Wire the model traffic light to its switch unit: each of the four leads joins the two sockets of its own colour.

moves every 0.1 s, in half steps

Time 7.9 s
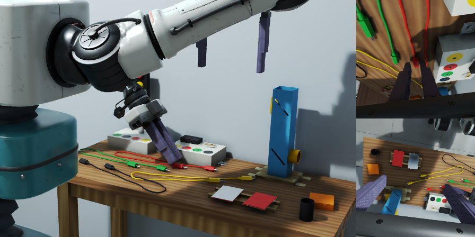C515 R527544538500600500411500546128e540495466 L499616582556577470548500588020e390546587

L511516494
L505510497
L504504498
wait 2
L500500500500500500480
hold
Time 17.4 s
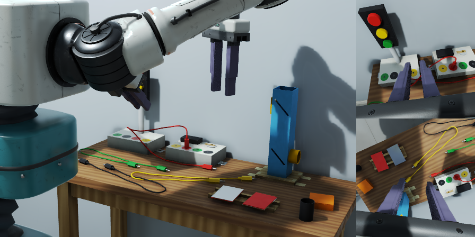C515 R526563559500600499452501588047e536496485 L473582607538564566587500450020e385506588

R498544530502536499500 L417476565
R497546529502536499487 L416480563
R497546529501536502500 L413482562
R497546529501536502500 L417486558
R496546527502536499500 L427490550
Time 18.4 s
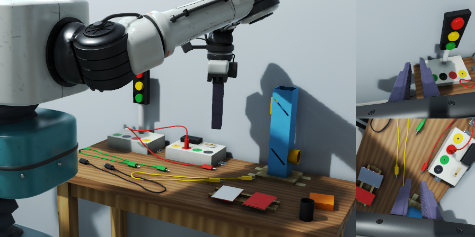C515 R524589574500600500519500598020e532504501 L440575630538565566587500450020e346503589

R499552519500534500500
R498550517500532500500
R499548514500528500500
R500540509502520499500
R499530507502512499500
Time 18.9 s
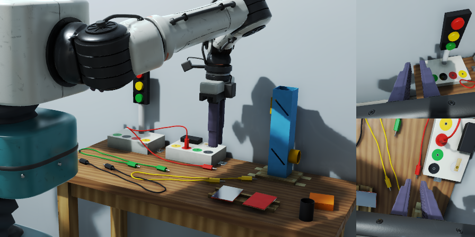C515 R524602578500600500545500589020e530511507 L440576630537565566587500450020e346503589

R499518503
R501506502500502500500
hold
R500500500
hold
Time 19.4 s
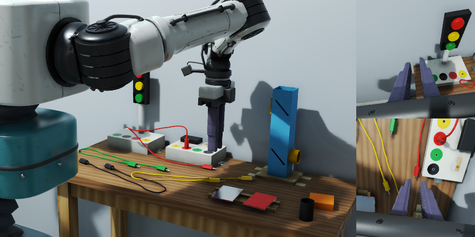C515 R524605578500600500548500588020e529512508 L441576630537565566587500450020e346503589

R500510500
R500526500
R500542500
R500552500
R498550501
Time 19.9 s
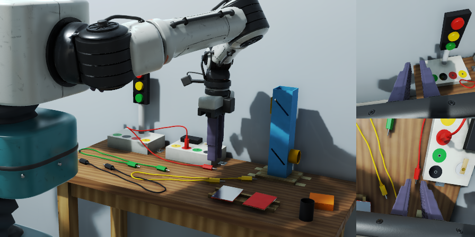C515 R524613578500600500548500588020e529516509 L441576630537565566587500450020e346503589

R498538501500498500500
R501526502
R500516500
R500508500
hold
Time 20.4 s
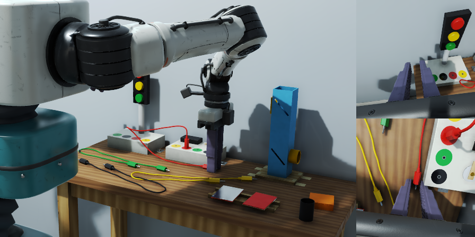C515 R524620578500600500547500588020e529520510 L441576630537565566587500450020e346503589

R500502500
R500500500500500500480
hold
hold
hold
hold
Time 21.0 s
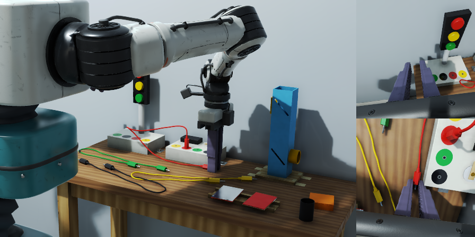C515 R524620578500600500547500588013e529520510 L441576630537565566587500450020e346503589

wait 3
R497496495
R492492489
R488494482
R485498476
R488504477
